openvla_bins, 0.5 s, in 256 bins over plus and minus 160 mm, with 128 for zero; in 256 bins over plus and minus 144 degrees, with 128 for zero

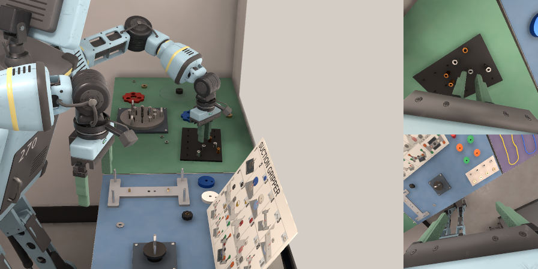R -219 101 1129, -4 87 50, -23 48 -85, 110. L 8 10 1965, -5 86 50, -70 33 -64, 21. Base. Camera 1047, 4 -87 -50

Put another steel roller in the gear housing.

128 128 128 128 128 128 255 128 134 130 128 128 128 49 128 128 128
